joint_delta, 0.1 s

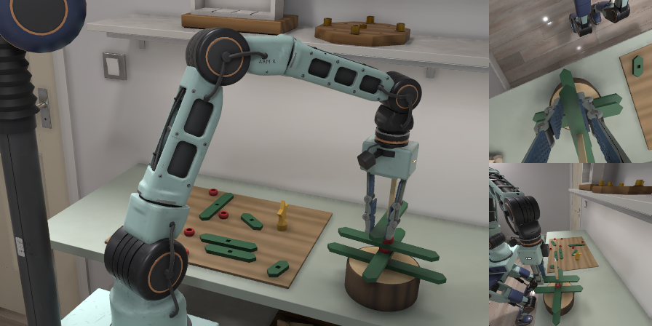R joints 21 20 -29 91 10 72 -45, 383 -333 199, 0 1 -100, 13 99 1, 29. Torso joints 317. Base. Camera -661 -467 746, 85 36 -38, 39 -92 2

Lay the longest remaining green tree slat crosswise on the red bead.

R502511505534507454494491
